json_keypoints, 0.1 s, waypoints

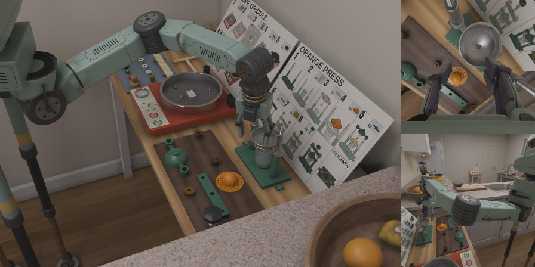R 798 -95 146, 11 11 -99, 87 -49 4, 63. Base. Camera 529 -994 947, 10 75 -65, 99 -12 1
{"arm": {"points": [784.8, -108.0, 264.6, 761.3, -74.3, 144.4, 833.9, -114.8, 147.7]}, "base": [0.0, 0.0, 0.000]}

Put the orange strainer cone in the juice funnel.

{"arm": {"points": [767.8, -118.7, 261.0, 750.2, -78.4, 141.9, 819.2, -124.4, 145.1]}, "base": [-0.7, 0.1, 0.000]}
